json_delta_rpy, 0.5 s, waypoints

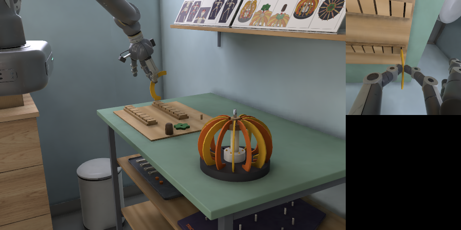R 517 674 133, 35 17 -92, -26 96 8, 0, tips 0 -13 175, 30 116 164, 0 9 178, -30 116 164. Base. Camera 232 -800 414, 23 93 -29, 97 -25 -3

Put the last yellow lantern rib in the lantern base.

{"arm": {"position": {"x": 12.9, "y": -83.6, "z": 33.9}, "rotation": {"roll": 0.1, "pitch": -0.6, "yaw": -11.5}, "thumb": {"thumb_x": 0.0, "thumb_y": 5.2, "thumb_z": -2.2}, "index": {"index_x": 0.0, "index_y": -15.1, "index_z": 9.9}, "middle": {"middle_x": 0.0, "middle_y": -9.6, "middle_z": -4.5}, "ring": {"ring_x": 0.0, "ring_y": -15.5, "ring_z": 10.2}}}
